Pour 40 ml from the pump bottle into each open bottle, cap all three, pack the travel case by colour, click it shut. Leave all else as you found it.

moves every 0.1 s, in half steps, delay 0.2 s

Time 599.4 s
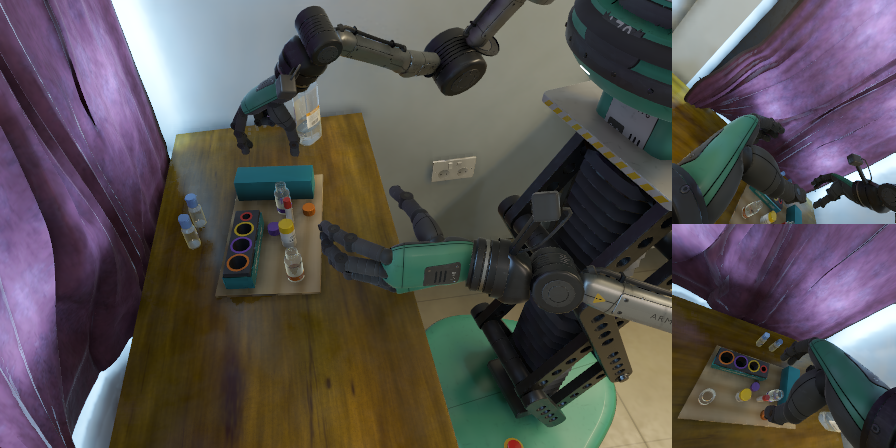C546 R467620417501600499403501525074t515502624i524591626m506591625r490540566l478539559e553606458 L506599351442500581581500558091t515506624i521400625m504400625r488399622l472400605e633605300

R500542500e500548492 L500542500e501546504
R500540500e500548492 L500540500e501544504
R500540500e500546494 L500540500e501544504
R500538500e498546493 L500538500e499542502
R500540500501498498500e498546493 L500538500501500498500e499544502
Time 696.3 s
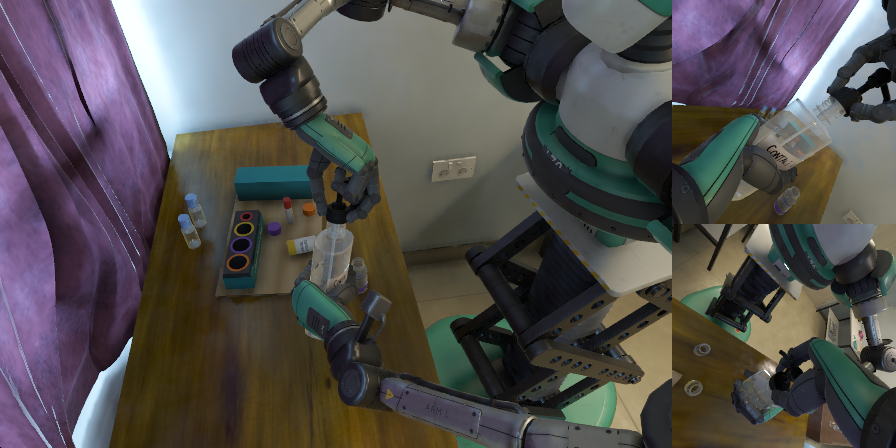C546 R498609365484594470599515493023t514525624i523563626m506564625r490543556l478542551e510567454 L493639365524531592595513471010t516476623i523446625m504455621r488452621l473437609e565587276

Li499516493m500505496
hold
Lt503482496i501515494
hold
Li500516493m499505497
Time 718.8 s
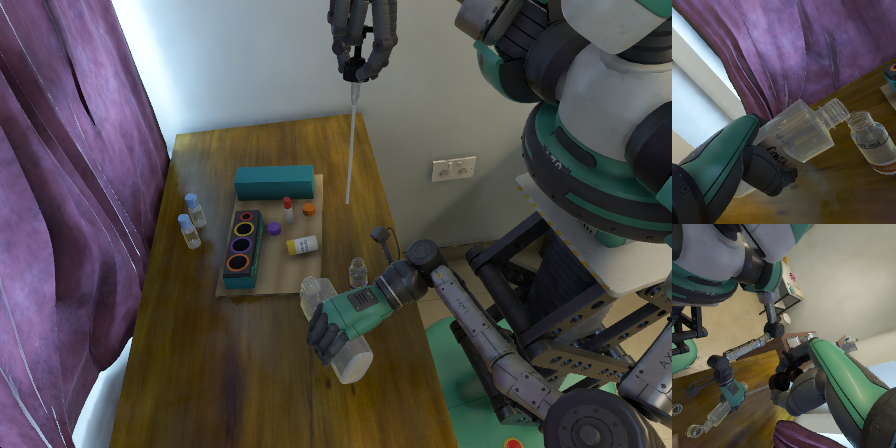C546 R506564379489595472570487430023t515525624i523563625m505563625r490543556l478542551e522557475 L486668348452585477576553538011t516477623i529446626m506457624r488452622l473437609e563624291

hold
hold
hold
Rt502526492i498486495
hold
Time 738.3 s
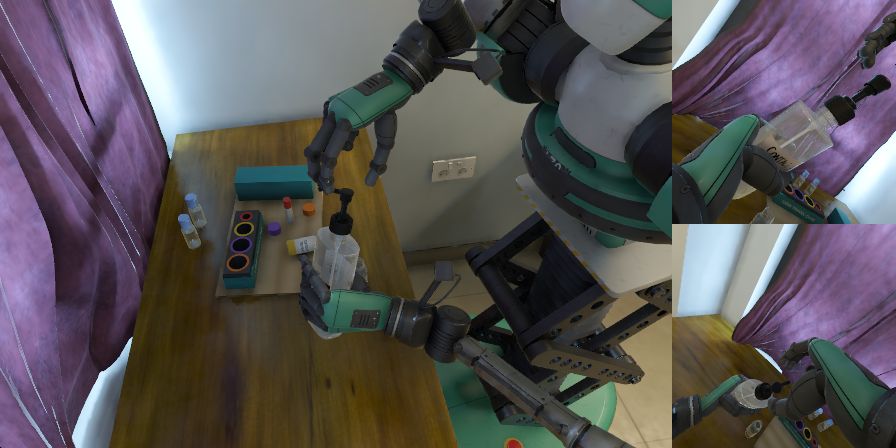C546 R503596365477594475421467449053t515513624i524580626m507580625r490540566l479539560e525550473 L486637363443508582579532552013t514477623i527442628m504457624r487451623l471437609e588628277

R502502501517422519500 L504500501495518496500
R500500500518428517500 L504500501495518496500
R499500498516430517500 L503502503495518495500
R501502498518426517500e464558486 L504500501495518495500r501503499l499500501
R502502501519420520500 L504500501495518495500
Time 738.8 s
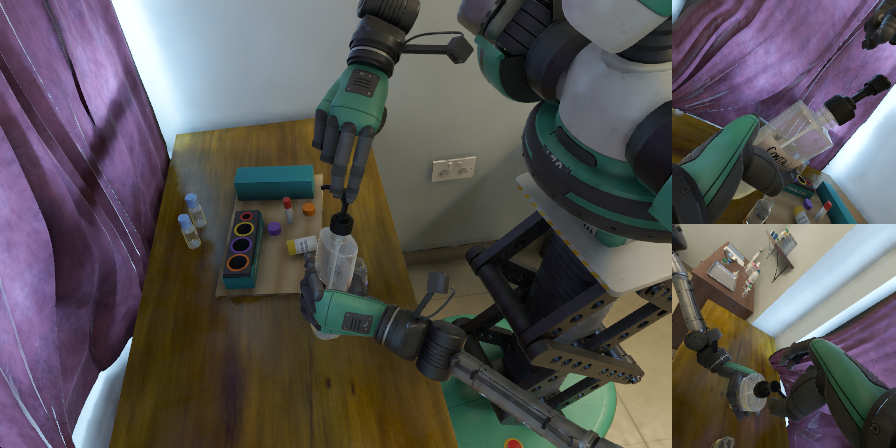C546 R503596365476594475484471406053t515513624i524580626m507580625r490540566l479539560e527560484 L487638364460514590589530535013t514477623i527442628m504457624r487451623l471437609e588624274

R501502502521416520500 L502500501495520495500
R502500501523410523500 L504498501495522495500r500502499l501503500
R502500499524406525500 L506500502495522495500
R502500501524404525500 L504500499493522494500
R501500502524404525500e471486417 L506500500494524492500
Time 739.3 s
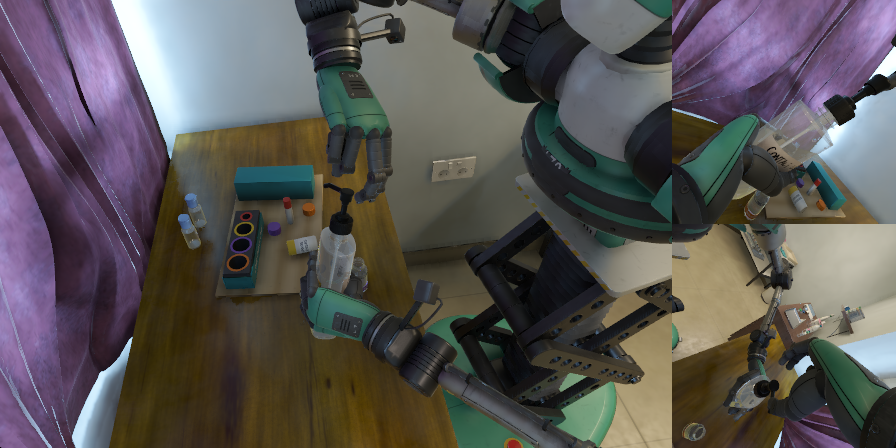C546 R503596365477594475560494420053t515513624i524580626m507580625r490540566l479539560e517570475 L489638365478520596595526517013t514477623i527442628m504457624r487452622l470438610e586618272

R499500502526406526500 L506500502494524492500
R499500502526406526500e487472411 L506500502495522495500
R499498502526406526500 L506498500495522495500
R499498502525406528500e501472423 L506498500494524492500
R498498501525408528500e512454435 L506498502494524492500
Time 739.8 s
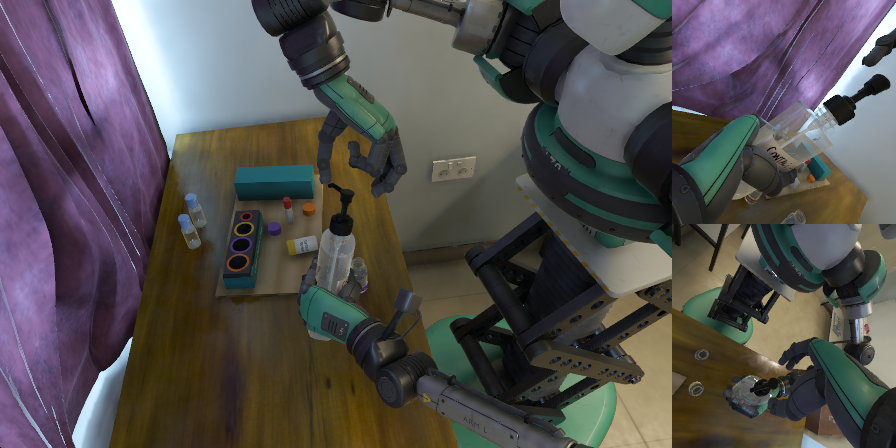C546 R503596366477594474596526507053t515513624i524580626m507580625r490540566l479539560e510567449 L491639365502526597598521493013t514477623i527442628m504457624r487452622l471439609e574598271

R496504501524414525500e524436451 L504500501493522494500
R494514498521428522500e527440464 L504500501495518496500
R491530493514450516500e519462470 L504500501497512497500
R487546488506478508500e506488477
R483556485e496510484
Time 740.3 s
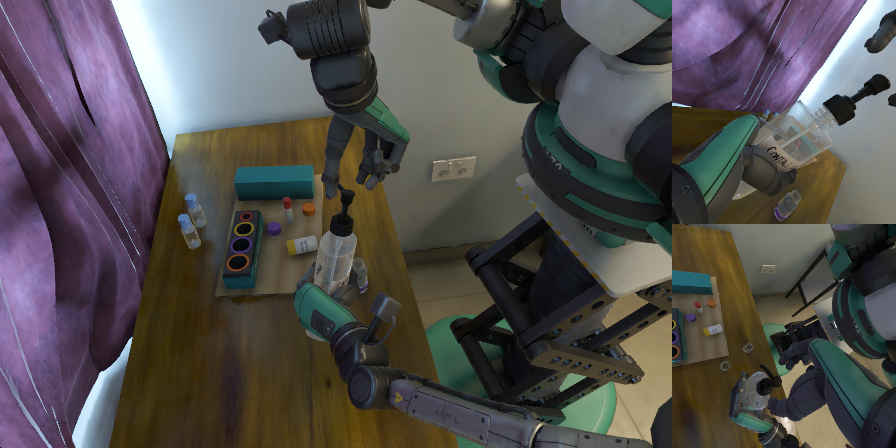C546 R502599365476594474563535570053t515513624i524580626m507580625r490540566l479539560e513556438 L493640365520530594596515475013t514477623i527442628m504457624r487452622l471439609e567589274

R485552487500500500500 L500500500498500499500
R490536491
hold
R502502501
hold
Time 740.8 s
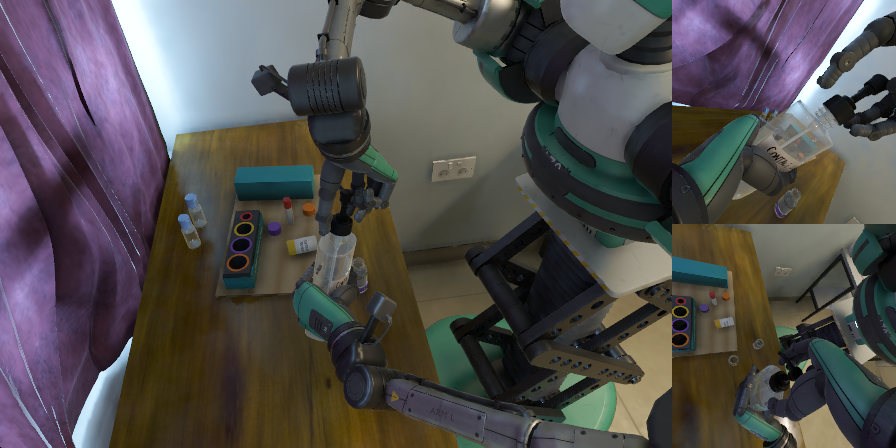C546 R499611362476594474558535573053t515513624i524580626m507580625r490540566l479539560e513558434 L493639365521530593595514474013t514477623i527442628m504457624r487452622l471439609e566588275

hold
Lm501503498r500501500l500502500
hold
hold
hold
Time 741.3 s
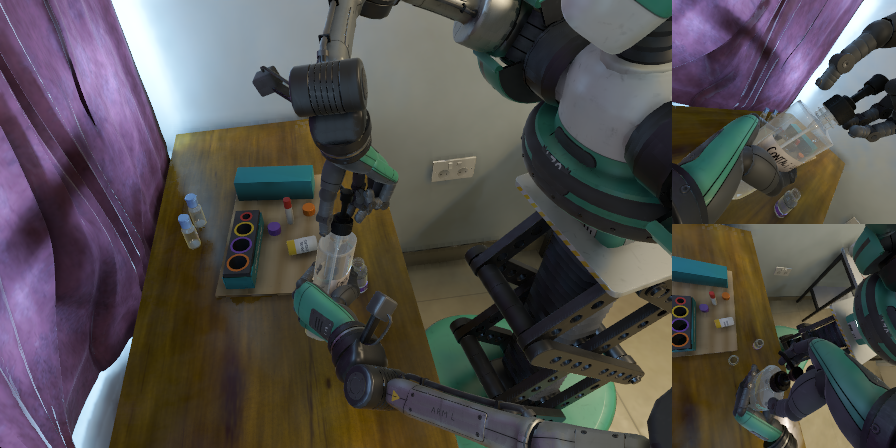C546 R499611362476594474558535573053t515513624i524580626m507580625r490540566l479539560e513558434 L493639365521530593595514474013t514477623i527442628m504457624r486451623l470440610e566588275

Lm500502499l501502500
hold
hold
hold
Lt501475495l501503499
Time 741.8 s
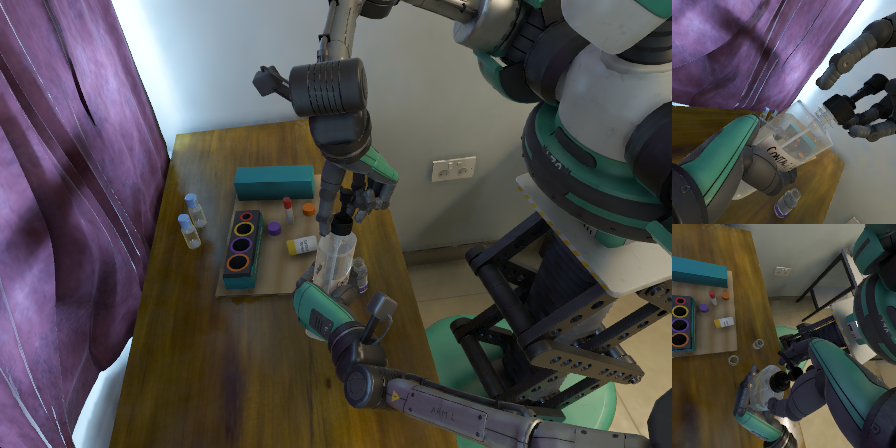C546 R499611362476594474558535573053t515513624i524580626m507580625r490540566l479539560e513558434 L493639365521530593595514474013t515477623i527442628m504457624r486451623l470441610e566588275

hold
hold
hold
hold
hold
